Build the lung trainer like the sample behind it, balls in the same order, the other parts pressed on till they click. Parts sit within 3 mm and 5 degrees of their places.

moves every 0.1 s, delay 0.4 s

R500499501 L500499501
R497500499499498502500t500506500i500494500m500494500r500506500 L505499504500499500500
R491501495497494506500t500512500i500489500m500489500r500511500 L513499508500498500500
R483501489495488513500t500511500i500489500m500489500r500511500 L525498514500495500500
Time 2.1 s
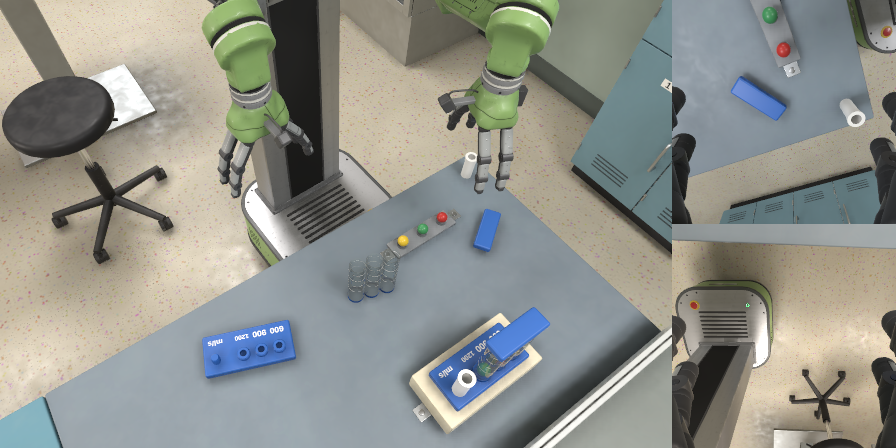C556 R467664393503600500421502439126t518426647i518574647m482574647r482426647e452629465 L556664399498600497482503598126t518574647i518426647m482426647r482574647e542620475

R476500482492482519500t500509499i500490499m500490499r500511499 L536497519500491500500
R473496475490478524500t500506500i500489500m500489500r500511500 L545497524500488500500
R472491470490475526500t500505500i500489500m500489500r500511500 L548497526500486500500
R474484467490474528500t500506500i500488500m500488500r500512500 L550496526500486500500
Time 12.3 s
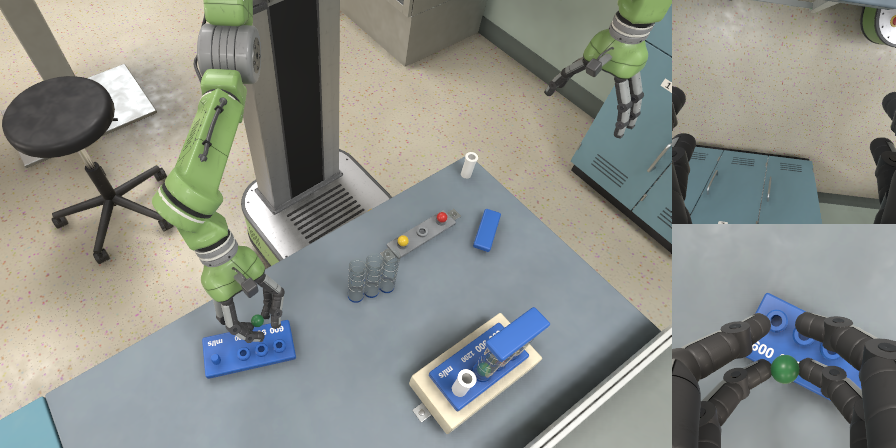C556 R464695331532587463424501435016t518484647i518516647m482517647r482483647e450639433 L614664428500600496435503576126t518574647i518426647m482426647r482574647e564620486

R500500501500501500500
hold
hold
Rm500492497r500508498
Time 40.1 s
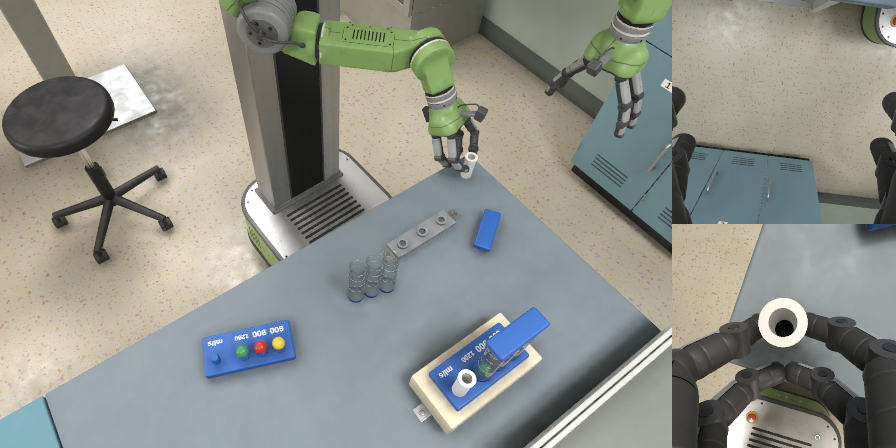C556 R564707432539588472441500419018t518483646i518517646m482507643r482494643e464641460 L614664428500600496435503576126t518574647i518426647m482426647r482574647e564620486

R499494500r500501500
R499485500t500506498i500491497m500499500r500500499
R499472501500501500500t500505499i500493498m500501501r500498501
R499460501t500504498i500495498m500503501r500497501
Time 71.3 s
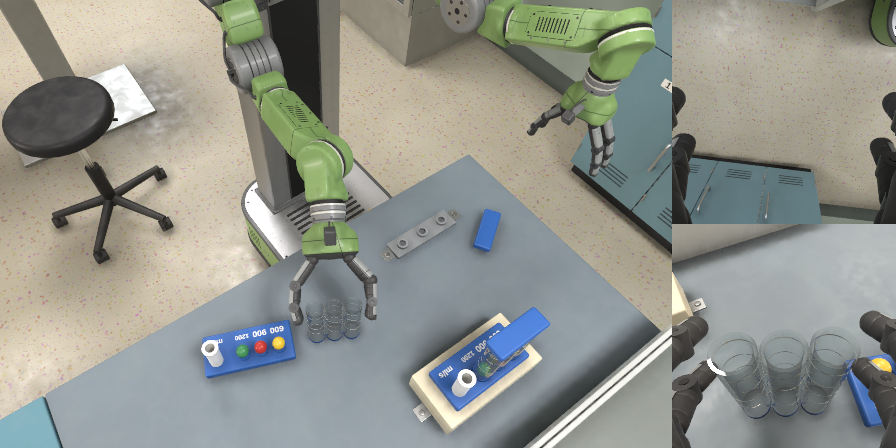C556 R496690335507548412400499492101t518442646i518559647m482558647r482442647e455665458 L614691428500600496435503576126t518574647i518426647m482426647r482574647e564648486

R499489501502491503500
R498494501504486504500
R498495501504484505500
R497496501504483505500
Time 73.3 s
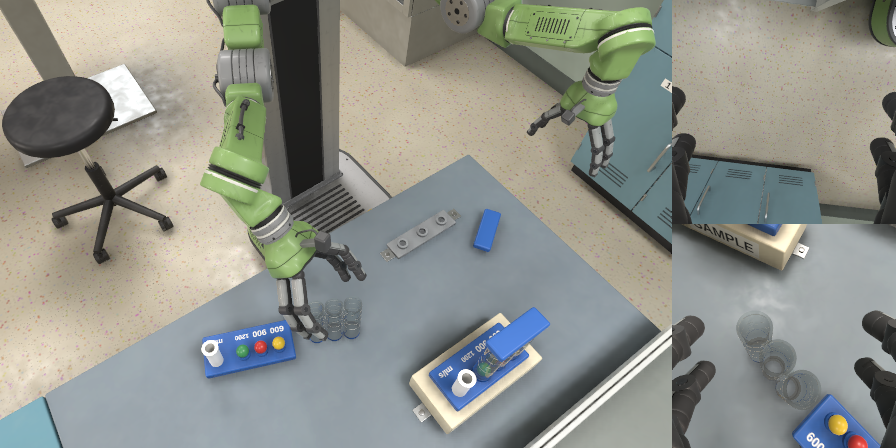C556 R495681336554575462453489412106t518439646i518560647m482561647r482439647e455654436 L614691428500600496435503576126t518574647i518426647m482426647r482574647e564648486

R499496501505482505500
R499497501505482505500
R500499501504483505500t500504500i500498500m500498500r500501500
R500502501503487504500t500510500i500492500m500492500r500507500
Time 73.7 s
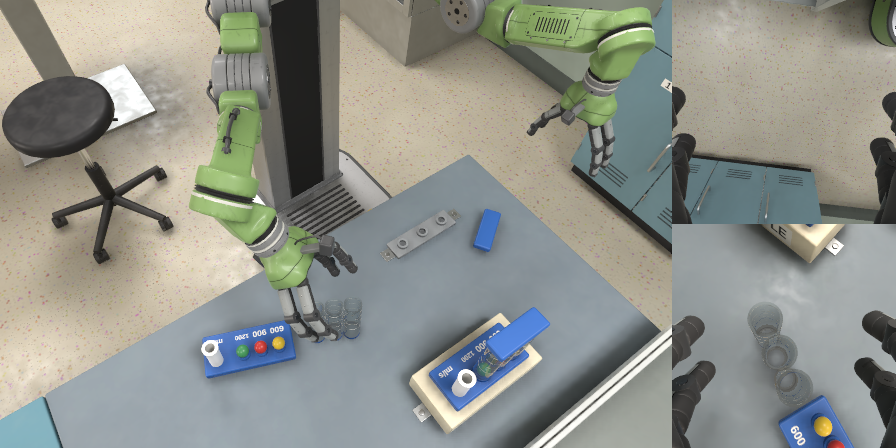C556 R495680337555581481477492403106t518439646i518560647m482561647r482439647e455647425 L614691428500600496435503576126t518574647i518426647m482426647r482574647e564648486

R500504502503491503500t500513500i500488500m500488500r500511500
R500503502502495502500i500488500m500488500r500511500
Ri500488500m500488500r500511500
Rt500503500i500488500m500488500r500511500
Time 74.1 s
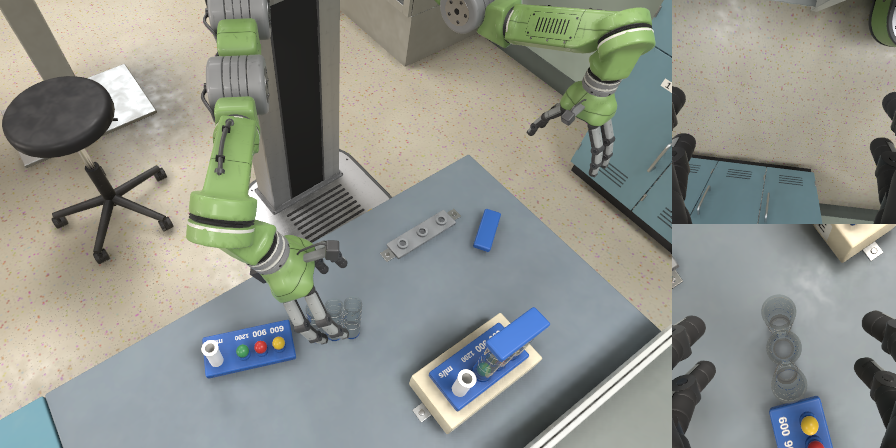C556 R495679337552586500503498400103t518441646i518560647m482560647r482440647e456640414 L614691428500600496435503576126t518574647i518426647m482426647r482574647e564648486

Rt500504500i500488500m500488500r500511500
Rt500506500i500488500m500488500r500512500
Rt500508500i500489500m500489500r500512500
Rt500509500i500495500m500495500r500506500
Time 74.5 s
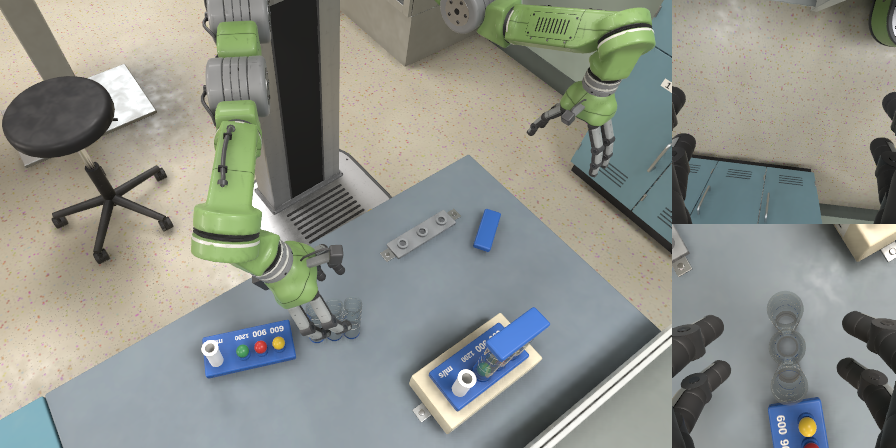C556 R495681337549587505509501400077t518452646i518545647m482545647r482453647e457637410 L614691428500600496435503576126t518574647i518426647m482426647r482574647e564648486

Rt500512500i500496500m500496500r500505500
Rt500502500i500496499m500496499r500504499
Rt500506499i500487497m500487497r500513497
Rt500503500i500499500m500499500r500502500
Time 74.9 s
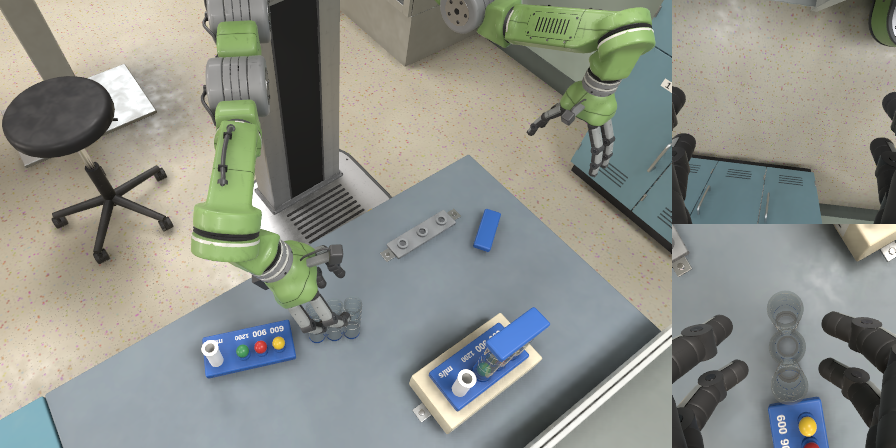C556 R495681337549587505509501400057t518460646i518532647m482532647r482466647e457637410 L614691428500600496435503576126t518574647i518426647m482426647r482574647e564648486

Rt500508499i500492499m500492499r500508499
Rt500502501i500506502m500506502r500495502
Ri500504501m500504501r500497501
Rr500495501
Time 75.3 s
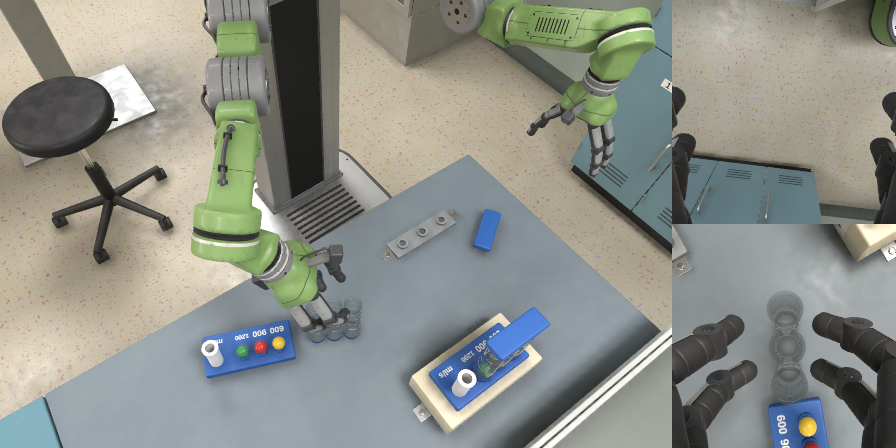C556 R495681337549587505509501400041t518467646i518524645m482524645r482474645e457637410 L614691428500600496435503576126t518574647i518426647m482426647r482574647e564648486

hold
hold
hold
hold
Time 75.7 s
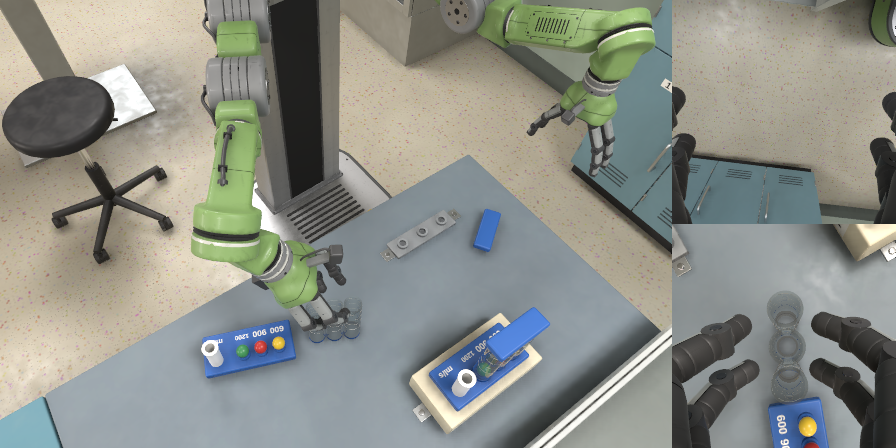C556 R495681337549587505509501400041t518471647i518527647m482527647r482473647e457637410 L614691428500600496435503576126t518574647i518426647m482426647r482574647e564648486

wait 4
R500504500499499500500
R500511500
R501519500499498500500
R501525500
R500523500500498499500
R500516501t500502500i500499500m500499500r500502500
R500508501499500500500t500507500i500493500m500493500r500507500
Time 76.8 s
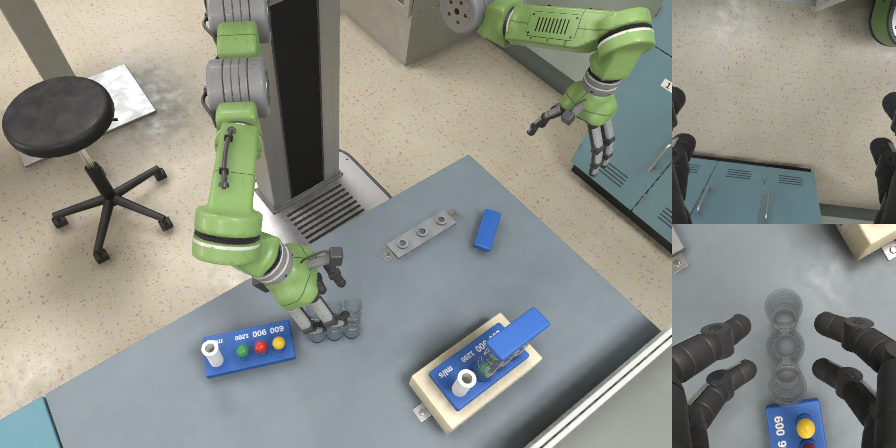C556 R495683337549587505510500400042t518471647i518528647m482528647r482471647e457638410 L614691428500600496435503576126t518574647i518426647m482426647r482574647e564648486

R500503502t500513500i500488500m500488500r500513500
Rt500510500i500491500m500490500r500510500
Rt500513496i500482494m500482494r500519494
Rt500502500i500498500m500498500r500503500
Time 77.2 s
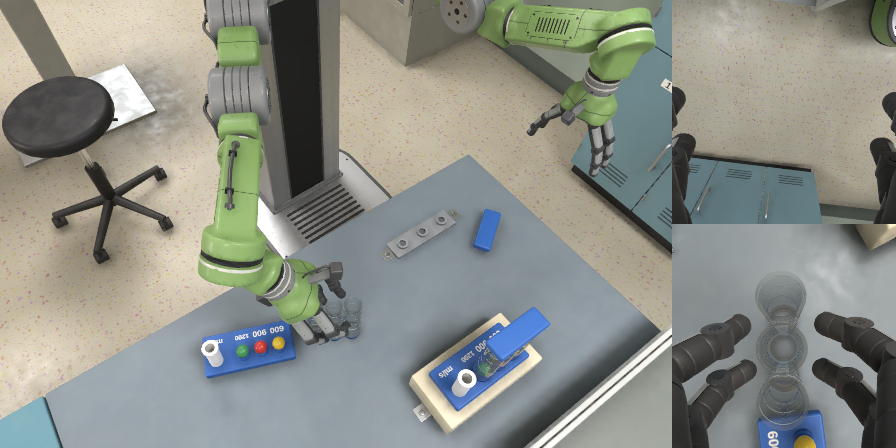C556 R495692336550586506513500401042t518471647i518528647m482528647r482471647e457642410 L614691428500600496435503576126t518574647i518426647m482426647r482574647e564648486

Rt500507498i500491497m500490497r500510497
Rt500513495i500483493m500482493r500519492
Rt500519491i500474487m500474487r500526486
Rt500514494i500479491m500479491r500521490
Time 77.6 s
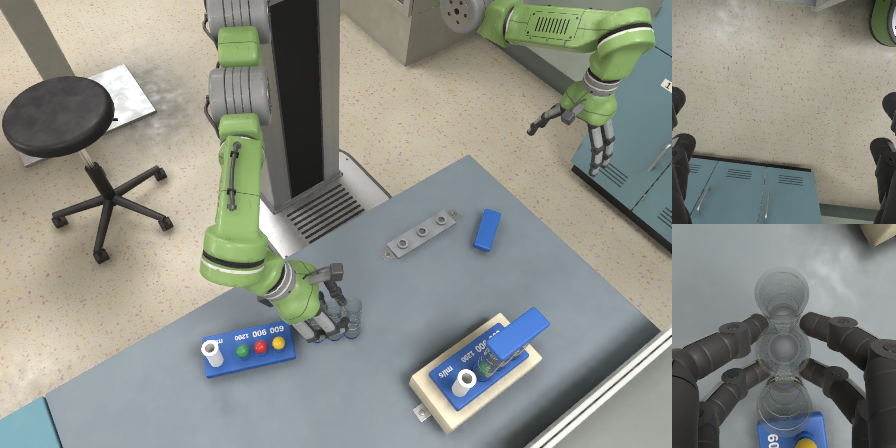C556 R495693337550587506512499401017t518484646i518516646m482516646r482484646e457642410 L614691428500600496435503576126t518574647i518426647m482426647r482574647e564648486

R497494501t500506497i500488495m500488495r500513495
R492486500t500505498i500491496m500491496r500510496
R483474498500499500500t500504498i500492497m500492497r500508497e494490493
R474465496500497500500
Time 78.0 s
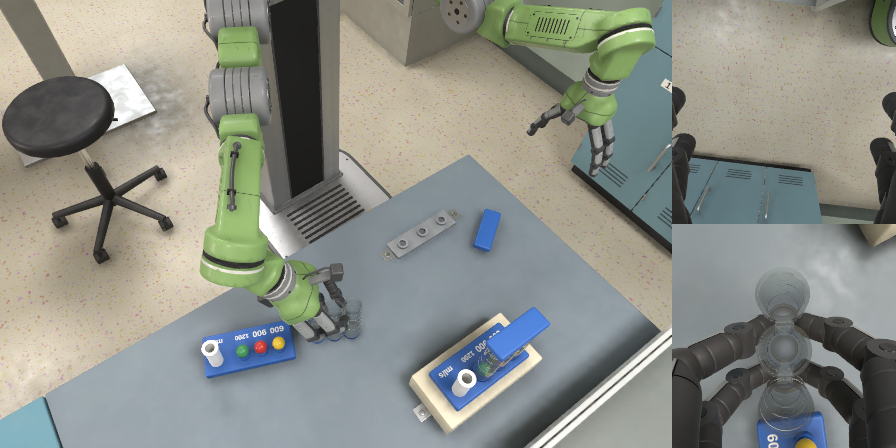C556 R495693337550587505512499401012t518487645i518515645m482515646r482486646e457642410 L614691428500600496435503576126t518574647i518426647m482426647r482574647e564648486

R464465492501495500500t500506498i500491497m500491496r500510496
R457472488501495500500t500508497i500489496m500488495r500512495
R453485485501495500500t500509496i500486495m500486494r500514494
R453497483500495500500i500487495
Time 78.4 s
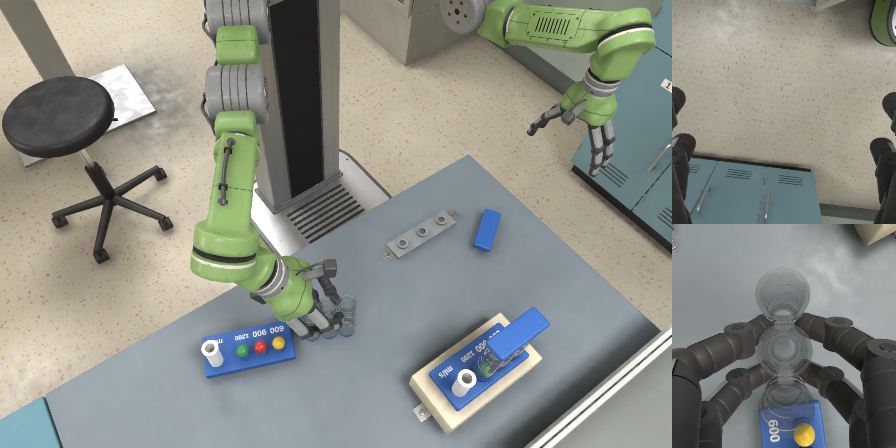C556 R491688336549587506513499401013t518487646i518515645m482515646r482486646e456640409 L614691428500600496435503576126t518574647i518426647m482426647r482574647e564648486

R464506487t500508497m500487495
R479510493500498500500i500488495r500513495
R492508498m500488495
Rt500507497r500512495
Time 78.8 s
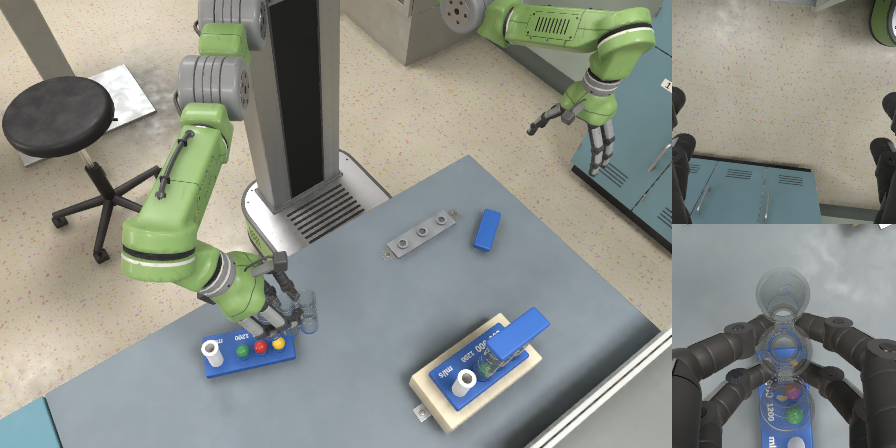C556 R474677331549587510520500402013t518487645i518515646m482515646r482486646e448630402 L614691428500600496435503576126t518574647i518426647m482426647r482574647e564648486

Ri500489496m500489496
R500498502r500511495
Ri500490496
R500501503499501501500r500511496
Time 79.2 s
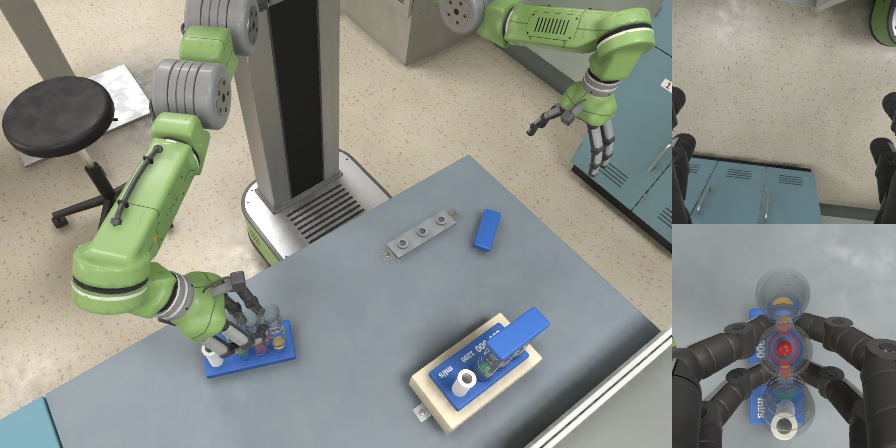C556 R464681326549586512523501403013t518487646i518515646m482515646r482486646e443628396 L614691428500600496435503576126t518574647i518426647m482426647r482574647e564648486

R501503504498502501500i500489496
R501507504
R500509503499501500500
R500511502
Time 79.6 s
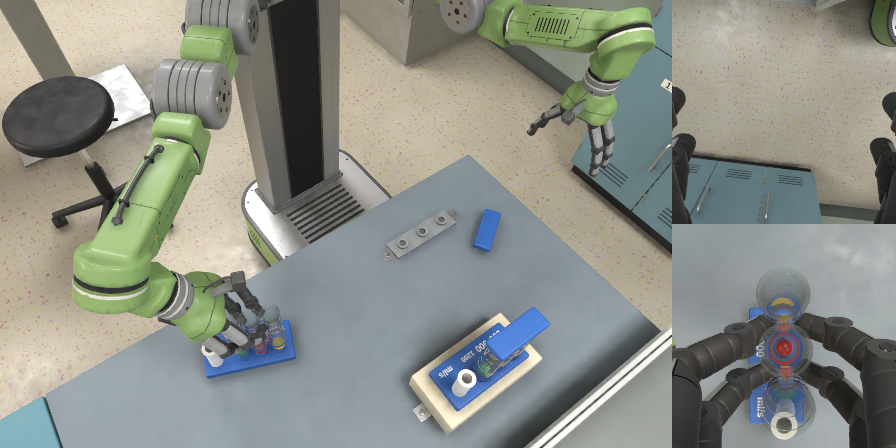C556 R463681327549586512523500403013t518487645i518515646m482515646r482486646e443628396 L614691428500600496435503576126t518574647i518426647m482426647r482574647e564648486

R500511501
R500511501
R500511501
R500511503e501510501 Le501499499
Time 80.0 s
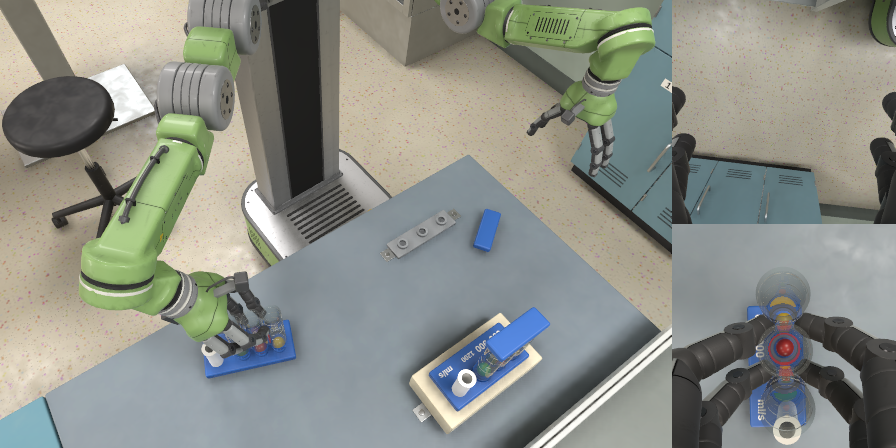C556 R464684327548587509521499402013t518487645i518515646m482515646r482486646e444631398 L614691428500600496435503576126t518574647i518426647m482426647r482574647e564648486

R500511504
R500515505
R500518506i500488495m500488495r500512495
R501519506t500508497i500486494m500486494r500514494
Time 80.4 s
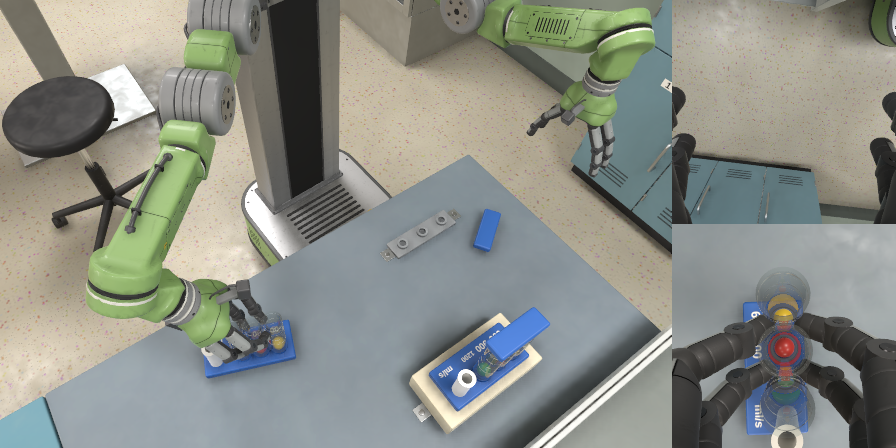C556 R464689327549587509521499402013t518487645i518515646m482515646r482486646e444633398 L614691428500600496435503576126t518574647i518426647m482426647r482574647e564648486

Rt500509496i500482493m500483493r500516493
R500512504t500513494i500477490m500477490r500522490
R500506503t500516493i500472487m500473487r500526487
R501500502t500517492i500470485m500471485r500528486
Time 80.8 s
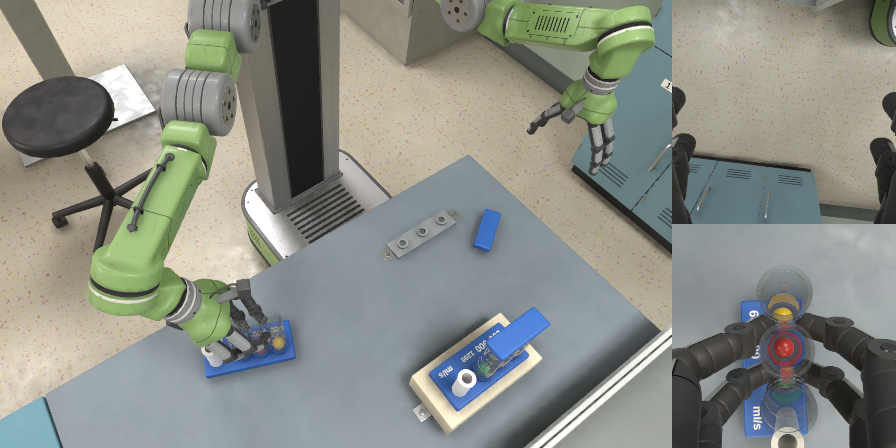C556 R463690327549587507521497402012t518488645i518516646m482515645r482487645e443636398 L614691429500600496435503576126t518574647i518426647m482426647r482574647e564648486

R501493501
R501491501t500516492i500473486m500473487r500527486
Rt500515493i500474487m500475488r500525487
Rt500514494i500477489m500478490r500523488
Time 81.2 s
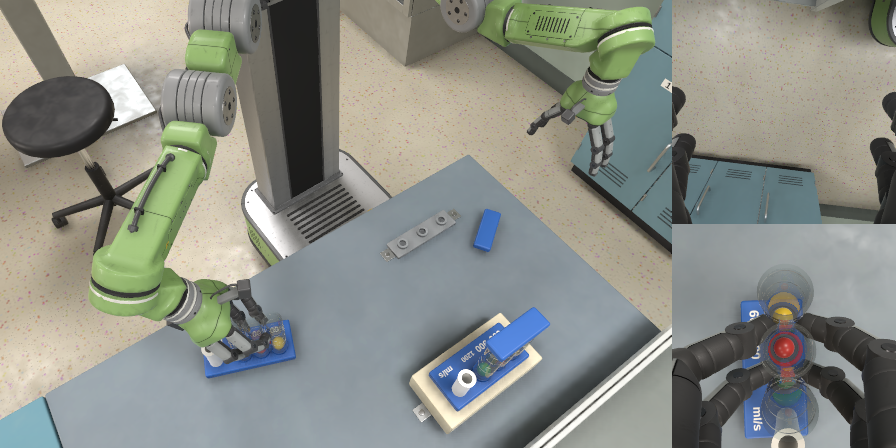C556 R464690327549587508521497402012t519488644i518516645m482515645r482487645e443636398 L614691428500600496435503576126t518574647i518426647m482426647r482574647e564648486

Rt500512495i500478490m500480491r500521490
Rt500511495i500480491m500481491r500520490
Rt500511496i500481492m500482492r500519491
Rt500510496i500482492m500483493r500518492
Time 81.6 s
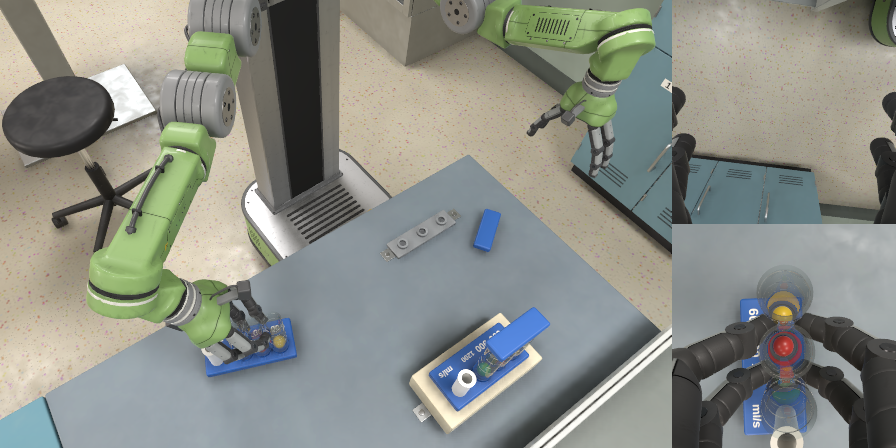C556 R464689327548587509521499402011t519488644i518515646m482514645r482487646e444634398 L614691428500600496435503576126t518574647i518426647m482426647r482574647e564648486

R500498501
Rt500509497i500484494m500485494r500516493
Rt500508497i500485494m500486494r500515493
Rt500507497i500486495m500487495r500513494
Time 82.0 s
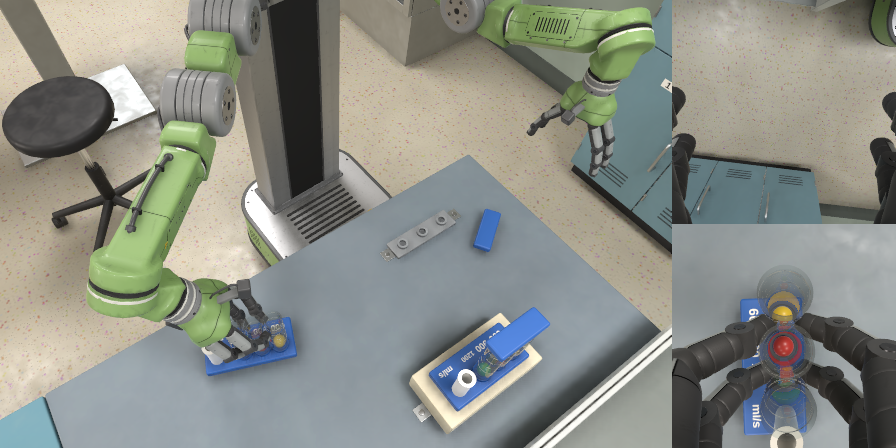C556 R464688327548587509521499402012t519488645i518515646m482514645r482486646e444634398 L614691428500600496435503576126t518574647i518426647m482426647r482574647e564648486

Rt500506498i500488495m500489496r500512495
R500500501t500505498i500490496m500491496r500510496
R500503501t500504498i500491496r500509496
R500504502t500503499i500494498m500494498r500506498
